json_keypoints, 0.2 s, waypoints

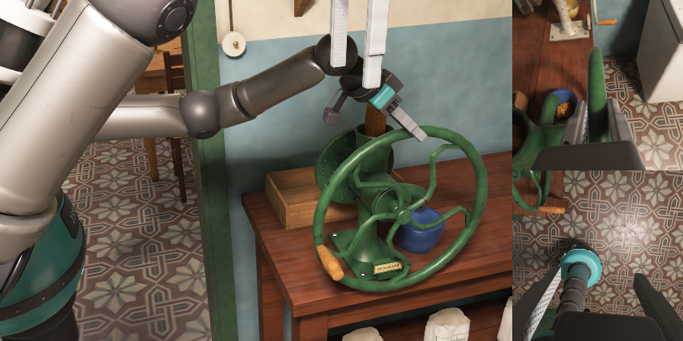R 440 -108 584, 0 0 -100, 0 -100 0, 80. L 676 115 379, 72 1 -70, 0 -100 -2, 20. Camera 195 -621 743, 21 86 -46, 97 -25 -3
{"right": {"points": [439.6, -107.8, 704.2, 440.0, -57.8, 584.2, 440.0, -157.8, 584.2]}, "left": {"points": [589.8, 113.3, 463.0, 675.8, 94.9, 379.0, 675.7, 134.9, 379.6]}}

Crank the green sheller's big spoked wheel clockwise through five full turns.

{"right": {"points": [441.2, -108.0, 703.8, 441.3, -57.9, 583.8, 441.4, -157.9, 583.7]}, "left": {"points": [599.4, 113.8, 462.0, 687.1, 104.6, 380.1, 687.2, 124.6, 380.4]}}
